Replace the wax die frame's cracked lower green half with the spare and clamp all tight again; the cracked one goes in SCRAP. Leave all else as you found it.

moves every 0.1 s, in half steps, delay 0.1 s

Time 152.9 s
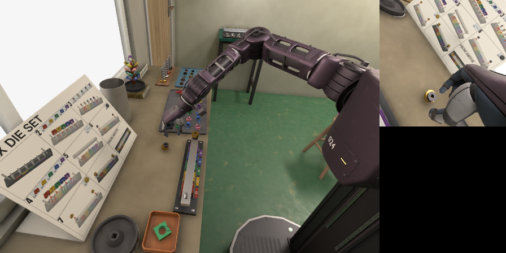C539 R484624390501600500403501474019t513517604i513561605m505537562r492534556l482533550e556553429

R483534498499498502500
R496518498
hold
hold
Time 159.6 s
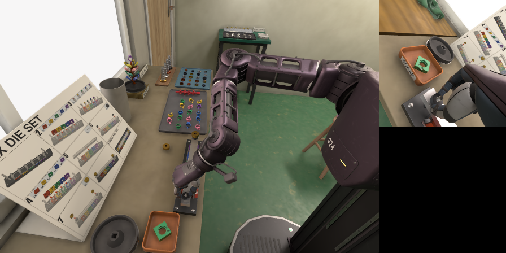C539 R501626330500600500404500473009t513523604i513553606m505537553r492535547l482535543e536559399

Rt500494500i500508500m500500501r500500501l500499501
Rt500493500m500499505r500498503
Rt500497500m500499506r500499505l500498504
Rm500499506r500499503l500499503
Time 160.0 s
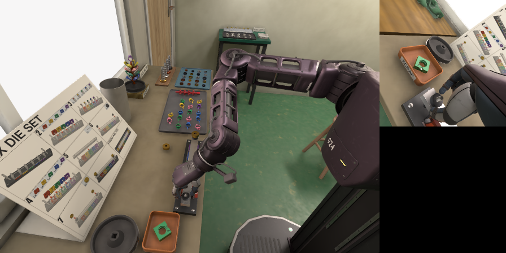C539 R501627330500600500404500474019t512517604i513561606m505537556r492534549l481534544e536560399

Rt500501500m500500505r500500502l501499505
R501494498r500500502
R503488499l501500503
R500480504t500497500i499502500r500500502
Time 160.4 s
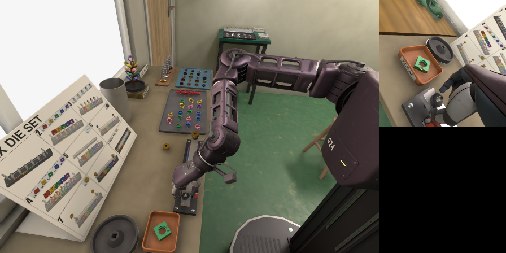C539 R501626330500600500404500474019t513517604i513562606m505536562r492534553l482533549e536559400

R496474516r500500502l500500501
R486480540
R476496571i500501500r500500501
R467510596r500500501e536498569
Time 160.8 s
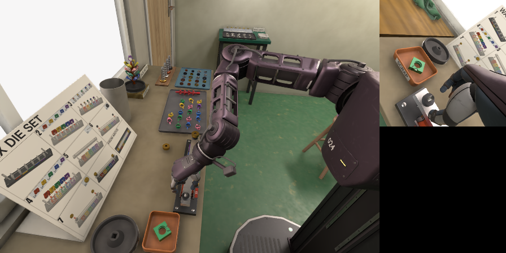C539 R499622335500600500404500474022t512515604i512563606m505536562r492534555l482533550e539557406

R463518609500498500500e541500572
R463518609e542498565
R462518611e542498558
R464520612
